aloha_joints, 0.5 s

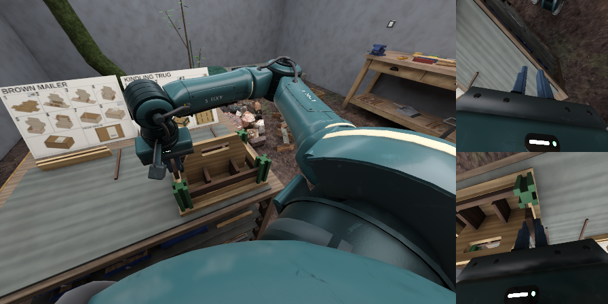R joints 97 41 -88 124 -96 95 -77, 396 -136 175, 22 -7 -97, 34 94 1, 11. L joints 83 73 -72 111 -74 91 -130, 402 298 184, 0 -29 -96, -19 94 -29, 20. Torso joints 417. Base. Head -43 43. Camera 90 -56 490, 54 -49 -68, -68 -74 0
[1.447, 1.282, -1.260, 1.930, -1.296, 1.583, -2.277, 0.18, 1.688, 0.710, -1.534, 2.165, -1.669, 1.663, -1.346, 0.10, 0.417, 0.000, 0.000, 0.000, -0.742, 0.750]

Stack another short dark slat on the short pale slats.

[1.447, 1.282, -1.261, 1.930, -1.297, 1.583, -2.277, 0.18, 1.672, 0.698, -1.549, 2.158, -1.686, 1.658, -1.350, 0.00, 0.417, 0.000, 0.000, 0.000, -0.742, 0.750]
